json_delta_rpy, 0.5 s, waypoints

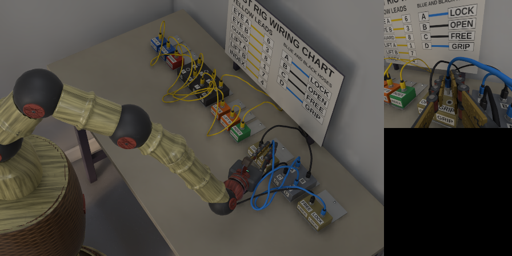R 814 67 111, 71 69 -13, 69 -72 2, 13. Base. Camera 378 -916 1502, 11 62 -78, 99 -17 1

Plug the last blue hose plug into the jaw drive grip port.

{"arm": {"position": {"x": 0.9, "y": -0.5, "z": -15.5}, "rotation": {"roll": -0.1, "pitch": 0.1, "yaw": -0.4}, "grip": 0.00}, "base": {"forward": -0.1, "left": 0.0, "turn_left": 0.0}}
